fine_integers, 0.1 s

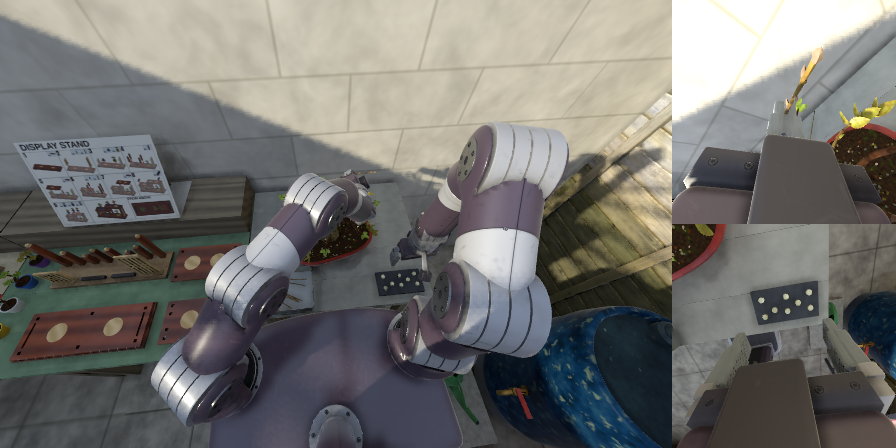R 303 -282 209, 12 -5 -99, -1 -100 5, 94. L 609 -148 282, 94 -4 -33, -31 -45 -84, 2. Base. Camera 13 -10 893, 55 -8 -83, -15 -99 0
30311,-28196,20923,30822,-166,1938,9400,60878,-14766,28215,-18329,11689,-13329,235,0,0,0

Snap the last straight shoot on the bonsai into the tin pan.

30290,-28253,20892,30837,-168,1946,9400,60477,-15528,27628,-16849,11544,-12354,0,-2,-3,-3
